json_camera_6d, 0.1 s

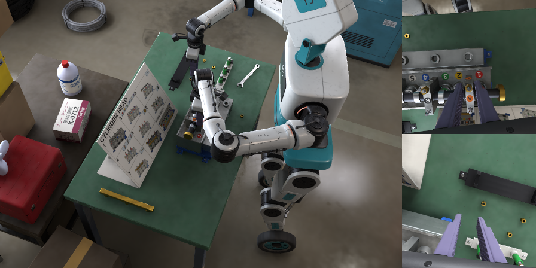R -31 -286 2114, -3 56 83, 22 -80 55, 32. L -1 -58 1896, -4 55 83, -25 80 -54, 24. Base. Camera 2517, 4 -56 -83
{"right": {"position": [-0.031, -0.286, 2.114], "rotation": [-0.975, -0.199, 0.094, 0.218, -0.804, 0.553], "gripper": 0.032}, "left": {"position": [-0.001, -0.058, 1.896], "rotation": [0.966, 0.233, -0.110, -0.255, 0.799, -0.545], "gripper": 0.024}, "base": [0.000, 0.000, 0.000]}

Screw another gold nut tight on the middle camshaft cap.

{"right": {"position": [-0.032, -0.285, 2.122], "rotation": [-0.974, -0.203, 0.096, 0.222, -0.803, 0.553], "gripper": 0.032}, "left": {"position": [-0.001, -0.061, 1.891], "rotation": [0.966, 0.233, -0.109, -0.254, 0.800, -0.544], "gripper": 0.024}, "base": [0.000, 0.000, 0.001]}
